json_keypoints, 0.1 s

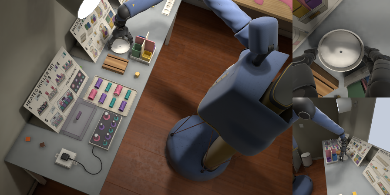R 868 45 25, 0 0 -100, -42 -91 0, 133, tips 0 -80 178, 15 75 179, -15 76 179. Base. Camera 78 1014 1680, 21 -41 -89, -78 -62 10
{"arm": {"points": [867.9, 44.6, 144.5, 899.6, 114.7, 24.7, 836.0, -24.6, 24.3], "thumb": [0.0, -79.8, 177.6], "index": [15.2, 75.4, 178.6], "middle": [-15.2, 76.1, 178.6]}, "base": [0.0, 0.0, 0.000]}

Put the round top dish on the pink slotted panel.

{"arm": {"points": [867.2, 44.9, 151.1, 895.5, 107.4, 31.2, 838.6, -17.1, 30.9], "thumb": [0.0, -57.4, 181.1], "index": [15.2, 58.9, 181.1], "middle": [-15.2, 57.7, 181.0]}}
